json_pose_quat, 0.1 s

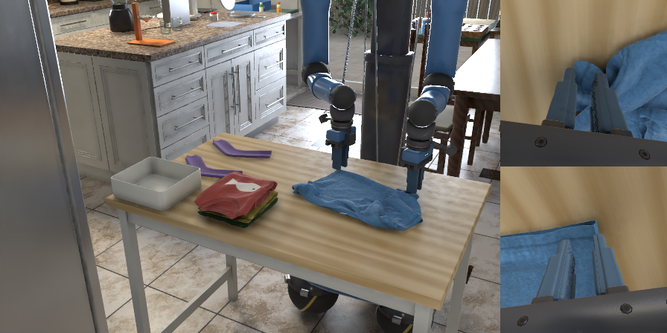R 346 -21 817, 0 0 -100, -94 33 0, 23. L 420 228 822, 0 0 -100, 97 -26 0, 19. Base. Camera 1814 457 1505, -80 -44 -41, -47 88 -3
{"right": {"position": [0.346, -0.021, 0.817], "rotation": [0.000, -0.580, 0.815, -0.002], "gripper": 0.023}, "left": {"position": [0.420, 0.228, 0.822], "rotation": [0.002, -0.793, -0.609, 0.001], "gripper": 0.019}, "base": [0.000, 0.000, 0.000]}

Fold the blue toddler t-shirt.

{"right": {"position": [0.344, -0.022, 0.805]}, "left": {"position": [0.422, 0.228, 0.807], "rotation": [0.002, -0.804, -0.594, 0.000]}}
